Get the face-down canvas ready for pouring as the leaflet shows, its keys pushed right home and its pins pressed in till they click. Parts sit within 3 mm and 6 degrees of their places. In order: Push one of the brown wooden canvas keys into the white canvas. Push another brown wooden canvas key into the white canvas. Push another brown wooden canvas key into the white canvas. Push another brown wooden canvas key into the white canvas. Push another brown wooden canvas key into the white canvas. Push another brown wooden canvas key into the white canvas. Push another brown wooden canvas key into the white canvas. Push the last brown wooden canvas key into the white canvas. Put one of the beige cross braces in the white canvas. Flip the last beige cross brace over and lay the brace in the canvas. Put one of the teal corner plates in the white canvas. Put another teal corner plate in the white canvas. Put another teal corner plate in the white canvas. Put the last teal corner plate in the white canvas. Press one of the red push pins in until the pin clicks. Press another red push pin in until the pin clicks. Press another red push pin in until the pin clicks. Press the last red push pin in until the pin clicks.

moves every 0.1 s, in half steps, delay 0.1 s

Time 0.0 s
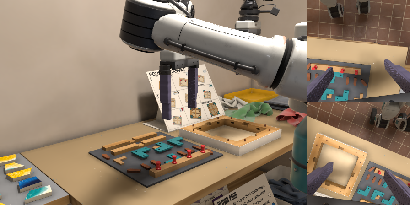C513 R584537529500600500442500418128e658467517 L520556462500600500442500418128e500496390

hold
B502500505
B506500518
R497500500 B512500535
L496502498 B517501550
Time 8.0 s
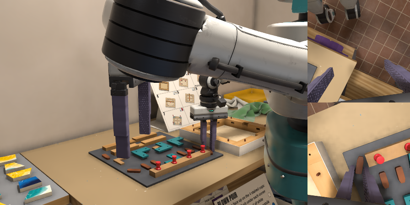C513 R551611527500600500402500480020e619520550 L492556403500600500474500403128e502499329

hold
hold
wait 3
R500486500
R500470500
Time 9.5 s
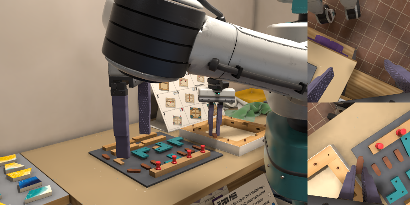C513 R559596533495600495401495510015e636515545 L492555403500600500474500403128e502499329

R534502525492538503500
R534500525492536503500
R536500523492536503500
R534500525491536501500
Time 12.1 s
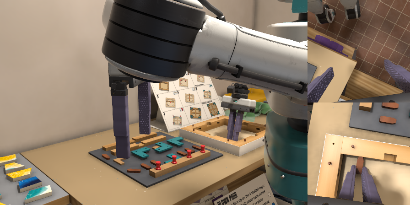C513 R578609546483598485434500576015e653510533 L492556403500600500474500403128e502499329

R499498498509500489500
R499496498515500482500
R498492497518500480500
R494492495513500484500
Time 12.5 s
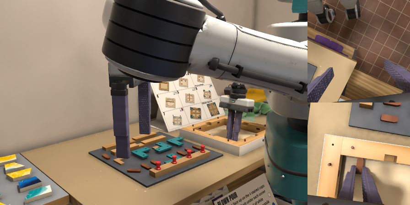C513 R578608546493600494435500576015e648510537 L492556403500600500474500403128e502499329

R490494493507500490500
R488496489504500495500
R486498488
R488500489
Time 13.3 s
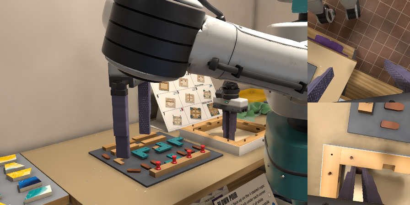C513 R574607543500600500435500576015e643511540 L492556403500600500474500403128e502499329

R500500500500500500509
hold
hold
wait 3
R501492502
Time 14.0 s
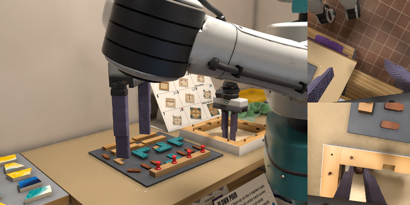C513 R574607543500600500435500576024e643511540 L492556403500600500474500403128e502499329

R501480502
R500462500500502500500e516502491
R497452500500506500500e516506491
R489460495500516500500
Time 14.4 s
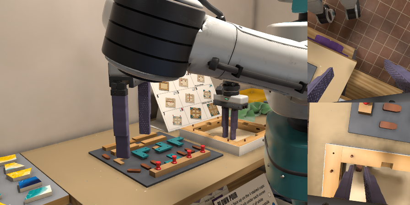C513 R574601543500600500436500576024e646511539 L492556403500600500474500403128e502498329

R480474489500524500500
R472486488500532500500
R468496486500536500500
R468500486500538500500
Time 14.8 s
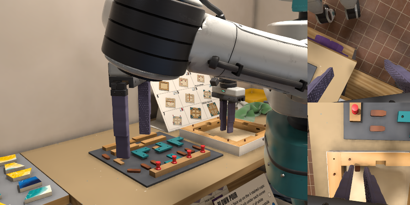C513 R569596541500600500452500588024e642512541 L492556403500600500474500403128e502499329

R468502486500538500500
R467500484500538500500
R468500483500538500500
R470500485500538500500
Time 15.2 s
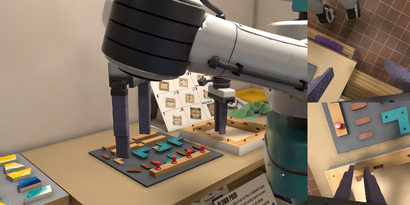C513 R562596537500600500479500598024e635514545 L492556403500600500474500403128e502499329

R468500486500538500500
R467500484500538500500
R467500484500538500500
R468500486501538502500
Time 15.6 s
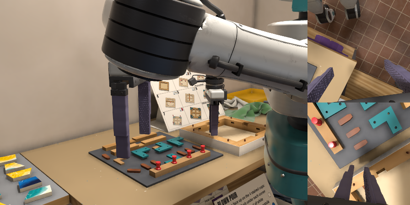C513 R555596534501600500508500600024e627516548 L492556403500600500474500403128e502499329

R470500485501538502500
R468500483498538501500
R467500484498538501500
R468500486500538500500
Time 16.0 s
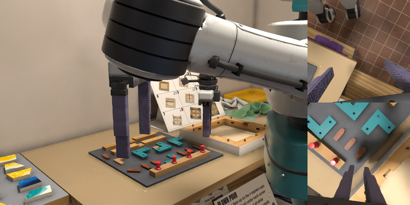C513 R548596531500600500536500593024e619518550 L492556403500600500474500403128e502499329

R470500485500538500500
R468500483500536500500
R467500484500536500500
R470502485500536500500
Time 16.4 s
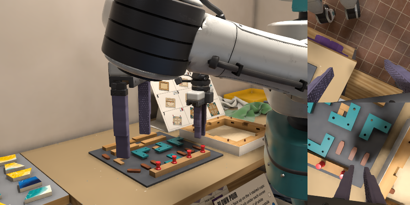C513 R542596527500600500561500579024e611521551 L492556403500600500474500403128e502499329

R474504487500532500500
R481504491501522502500
R489504495501514502500
hold
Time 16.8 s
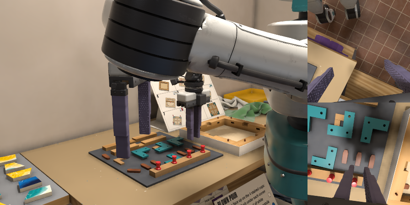C513 R537597525500600500576500565024e606522552 L492556403500600500474500403128e502499329

hold
R500500500
hold
R500502500
R500508500
R500518500
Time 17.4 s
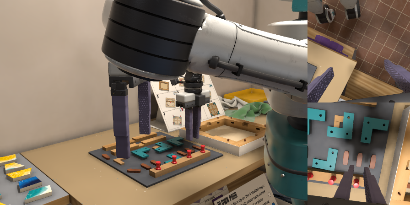C513 R536598525500600500577500564024e606522552 L492556403500600500474500403128e502499329

R500534500
R498544501497500500500
R498546501
R500540500
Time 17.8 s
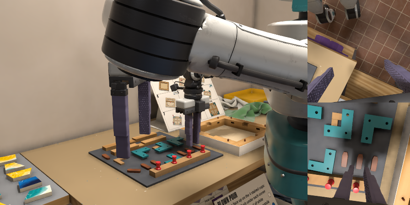C513 R536605525500600499577500564024e605524552 L492556403500600500474500403128e502499329

R500528500
R500514500
R500506500
hold
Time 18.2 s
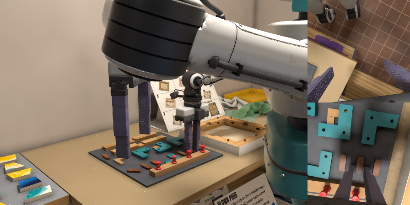C513 R536611525500600499577500564024e604525552 L492556403500600500474500403128e502499329

hold
R500500500500500500476
hold
hold
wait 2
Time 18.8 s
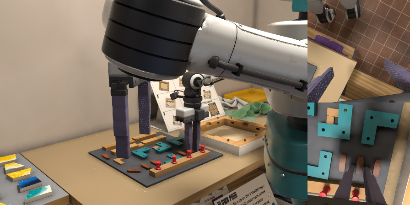C513 R536611525500600499577500564015e604525552 L492556403500600500474500403128e502499329

hold
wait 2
R500486500
R500472500
R500450500
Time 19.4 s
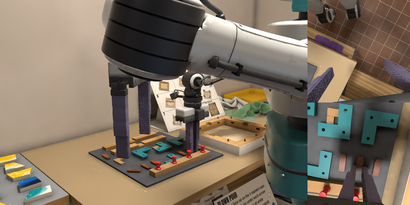C513 R536609525500600499577501564015e605524552 L492556403500600500474500403128e502499329

R502434503
R510434515503498500500
R521446529
R534468552504500502500
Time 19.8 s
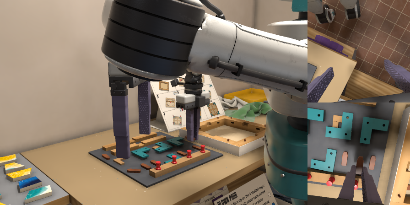C513 R538596527499600500576500564015e610521552 L492556403500600500474500403128e502499329

R546488573505500504500
R555498581506500505500e580480485
R557498584506500505500e581484480
R556498586506500505500e574488477
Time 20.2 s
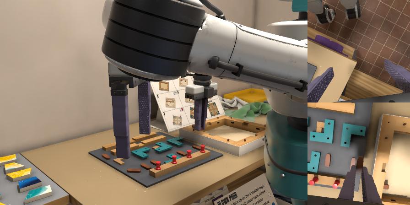C513 R548593542496600504577500564015e627517548 L492556403500600500474500403128e502499329

R556500586508500504500
R557502584508498504500
R558502586507498503500
R556498586506500505500
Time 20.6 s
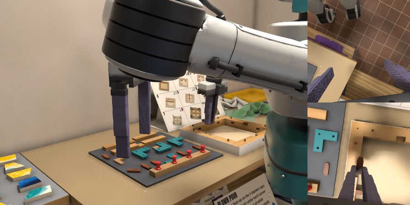C513 R560593561493599508576500565015e639514543 L492556403500600500474500403128e502499329

R556498586506500505500e542496476
R557500584508500504500e532500480
R557500584508500504500e523498484
R555504581508500504500e520498486
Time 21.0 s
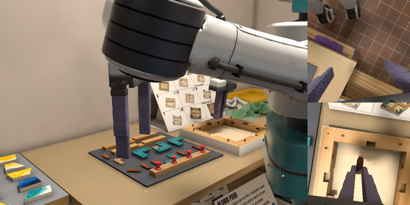C513 R572593580489599513576500565015e647513538 L492556403500600500474500403128e502499329

R549508576506500505500e513502491
R536524558505500504500e505502497
R525538536e498504501
R510538517
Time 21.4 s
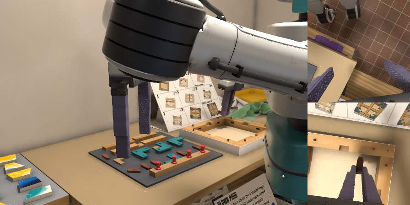C513 R582596594486598516576500565015e648513537 L492556403500600500474500403128e502499329

R503530505
R500516500
hold
hold
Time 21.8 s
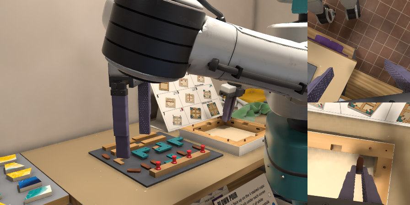C513 R583602596486598517576500565015e647514538 L492556403500600500474500403128e502499329

R498514501
R498526501
R497532502
R497530502500502500500
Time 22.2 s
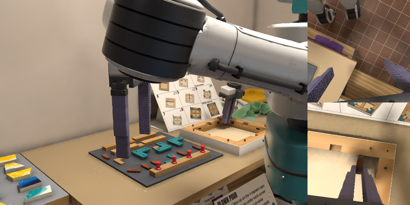C513 R582605596486598516576500565015e645514539 L492556403500600500474500403128e502499329

R495518503
R495508506
R496504505
R498504501500500500508
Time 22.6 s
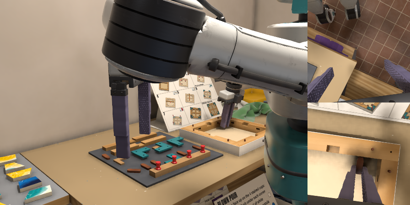C513 R581609597486598516576500565015e643514541 L492556403500600500474500403128e502499329

R498500501495500496500
R498498501489500491500
R498496501482500485500
R498494504480500482500
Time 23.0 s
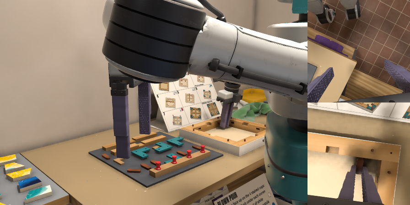C513 R581609597491599511576500565015e638515543 L492556403500600500474500403128e502499329

R495494506484500484500
R491494509490500490500
R489496512
R488498514
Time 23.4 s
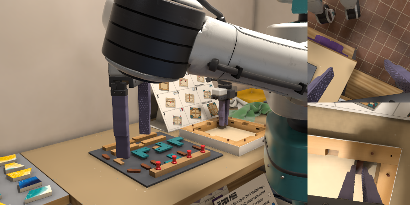C513 R580607598500600500576500565015e629518547 L492556403500600500474500403128e502499329

R489500512
R493500510
R496500505
hold
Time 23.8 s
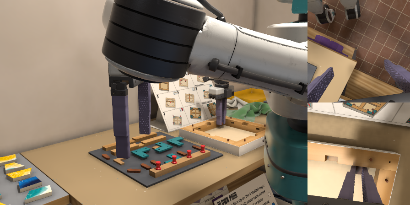C513 R578607601500600500576500565015e627518548 L492556403500600500474500403128e502499329

hold
R500500500500500500514
R500500500500500500509
hold
hold
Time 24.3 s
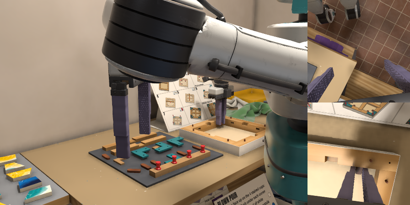C513 R578607601500600500576500565029e627518548 L492556403500600500474500403128e502499329

hold
hold
hold
R502492499
R503482498
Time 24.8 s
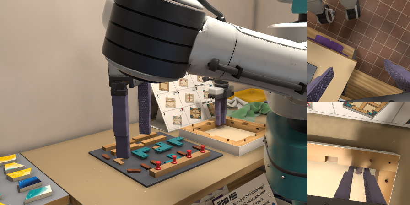C513 R578607601500600500576500565024e627518548 L492556403500600500474500403128e502499329

R500464493
R494454485
R484458467
R475472447
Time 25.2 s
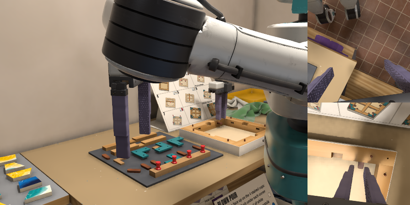C513 R576598597500600501576500565024e631517547 L492556403500600500474500403128e502499329

R465486429
R460496418e512502496
R457500415e504504499
R456500413e500502500
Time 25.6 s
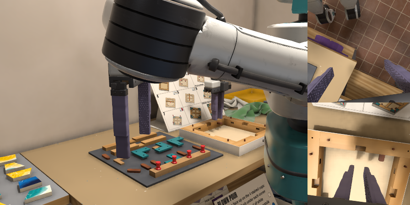C513 R568596580500600501576499565024e634517545 L492556403500600500474500403128e502499329

R458500412e492500503
R458500412e489502505
R456500413e483504507
R456502413
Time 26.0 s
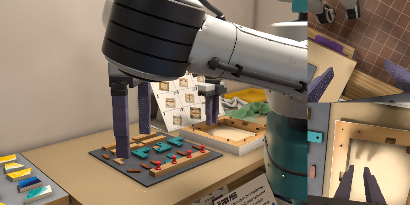C513 R559596561500600501576499565024e632517546 L492556403500600500474500403128e502499329

R456502413
R456500413498502501500
R457500415
R460504418
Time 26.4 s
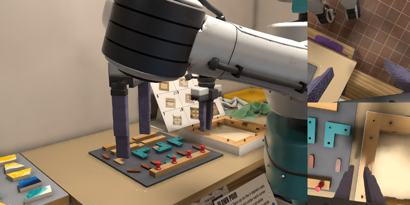C513 R550596542500600501577499564024e624518549 L492556403500600500474500403128e502499329

R468516434
R477528453
R487530475
R496526491
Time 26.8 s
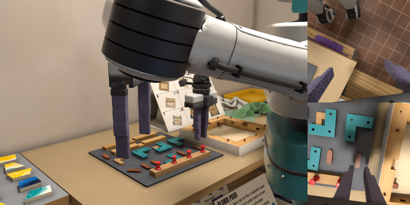C513 R544601531500600501577499564024e615520551 L492556403500600500474500403128e502499329

R499516498
hold
hold
hold
R501506502
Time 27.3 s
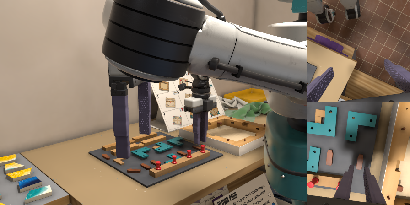C513 R544603531500600500577500564024e615520551 L492556403500600500474500403128e502499329

R501516502
R501526502
R500530500
R500524500
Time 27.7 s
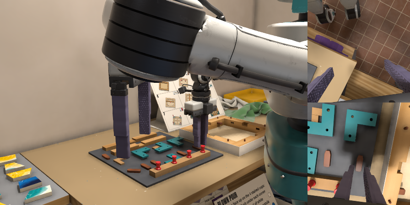C513 R544608531500600500577500564024e614521551 L492556403500600500474500403128e502499329

R498516501500498500500
hold
hold
R502500499500500500476
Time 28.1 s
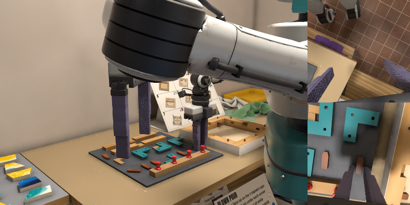C513 R544610531500600500576500565024e613522551 L492556403500600500474500403128e502499329

hold
R500500500
hold
hold
hold
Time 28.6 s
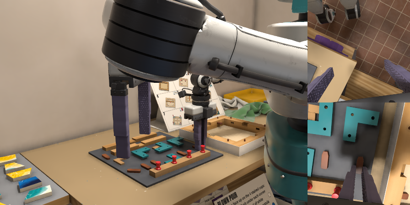C513 R544610531500600500576500565015e613522551 L492556403500600500474500403128e502499329

R500488500
R500476500
R501458502
R503444508
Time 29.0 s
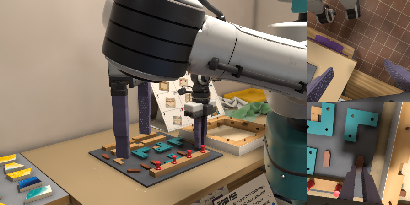C513 R544605532500600500576500565015e615521551 L492556403500600500474500403128e502499329

R508448526501500502500
R515460546505500504500
R521478568507500507500
R526492585511500509500
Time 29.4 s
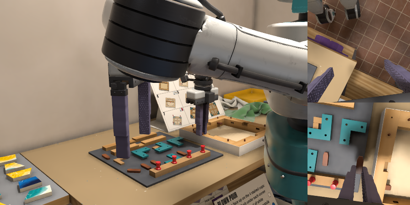C513 R547596541497600503576500565015e623518549 L492556403500600500474500403128e502499329

R529500592511500509500e556494482 Le500498500
R530500594511500509500
R529500592511500509500
R529502590513498508500
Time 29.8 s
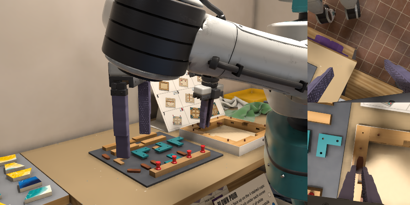C513 R553596561490599511576501565015e634516545 L492556403500600500474500403128e502499329

R523512574510498507500
R518520556507500507500
R510524532
R505520514503500500500
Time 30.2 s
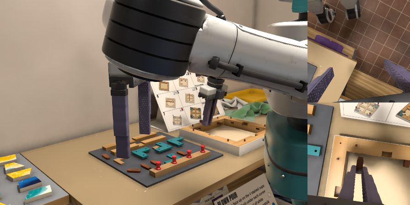C513 R557600574485598516576501566015e638515544 L492556403500600500474500403128e502499329

R501512504
hold
hold
hold
R499512498
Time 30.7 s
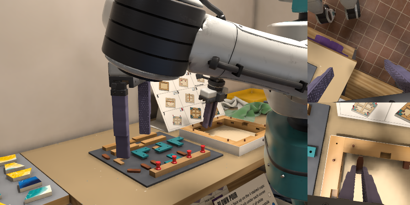C513 R557602574485597517576500566015e637515544 L492556403500600500474500403128e502499329

R497526500501502502500
R497532502
R497528502
R497518502
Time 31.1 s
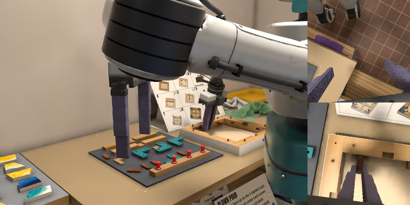C513 R557607574485597517576500565015e635516545 L492556403500600500474500403128e502499329

R496508505
R496504505
R497504502497500500508
R498502501494500495500
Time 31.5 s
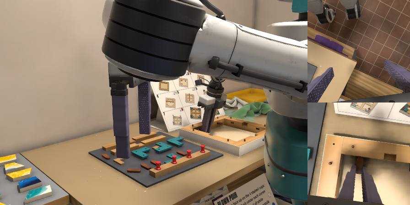C513 R556609575485597517576500565015e634516545 L492556403500600500474500403128e502499329

R500498503489500491500
R500496503482500485500
R500492503480500482500
R495492506484502484500
